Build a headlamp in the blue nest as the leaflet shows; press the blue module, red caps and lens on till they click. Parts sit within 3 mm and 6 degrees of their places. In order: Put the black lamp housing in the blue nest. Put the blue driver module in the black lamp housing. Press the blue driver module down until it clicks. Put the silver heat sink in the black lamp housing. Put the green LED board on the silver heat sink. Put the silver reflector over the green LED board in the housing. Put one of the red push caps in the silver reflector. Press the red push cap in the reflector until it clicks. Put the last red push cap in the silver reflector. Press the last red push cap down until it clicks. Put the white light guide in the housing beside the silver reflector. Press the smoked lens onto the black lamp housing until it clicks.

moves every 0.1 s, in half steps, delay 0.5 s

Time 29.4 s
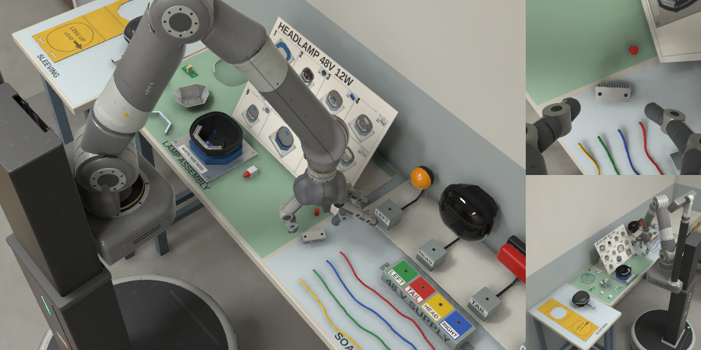C550 R534813478500600500598500520078t500448676i530625657m500549678r470625657e471669482

R500506500t500507498i500496503m500488497r500495504
Rt500510497i500493506m500481495r500493506
Ri500492506r500493506
Rt500511498i500492506m500482496r500492506
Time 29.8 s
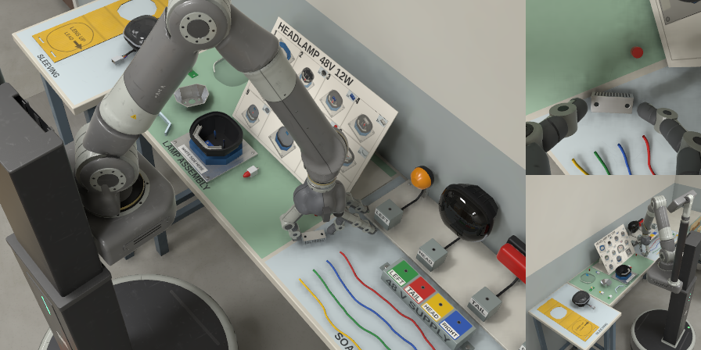C550 R534823478500600500598500520055t500459676i530625657m500537678r470625657e478673483

Ri500492506r500492506
R498498499i500492505r500492506
R491482492i500492505r500492505
R481462485500498500500t500512498i500492505r500492505
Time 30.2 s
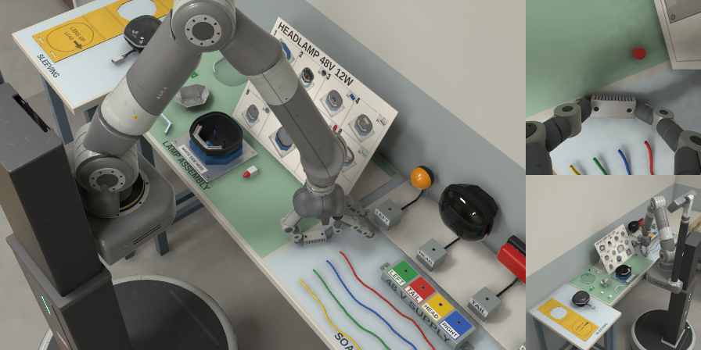C550 R534824478500600500598500520049t500462675i530620661m500534677r470620661e478673483

R466442483500492500500i500492505
R456430490500482500500i500492505r500494503
R446432515500462500500i500492504
R439440542501442502500r500495502
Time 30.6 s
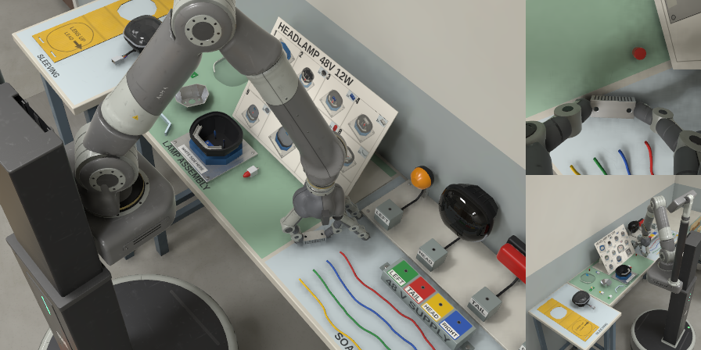C550 R534823478500600500598500520049t500462676i530609668m500534678r470611668e476672483

R439456565499434502500r500495502
R441472579498434501500i500498501r500495502
R444482587499436502500
R444488589501436502500
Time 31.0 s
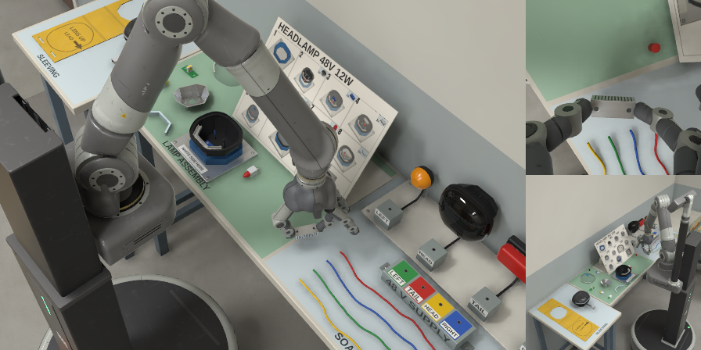C550 R526810476501600500595499530048t500462676i530600674m500534678r470602673e460664479

R442492589501438502500
R442496589501440502500
R441498592501442502500
R441498592501442502500
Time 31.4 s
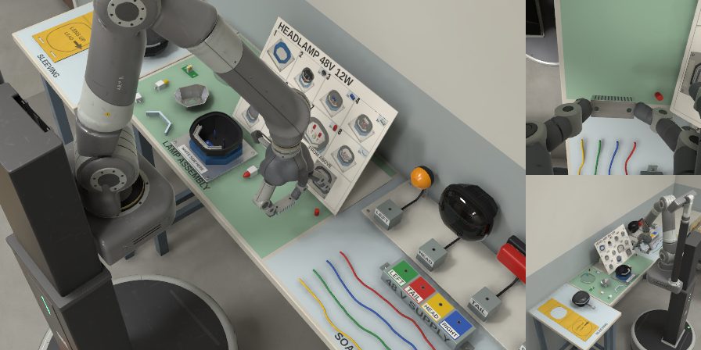C550 R513801490501600500570499572048t500462676i530596676m500534678r470596675e445659479

R441500592502442501500
R441502592502442501500
R441504592501440502500
R442506589501440502500
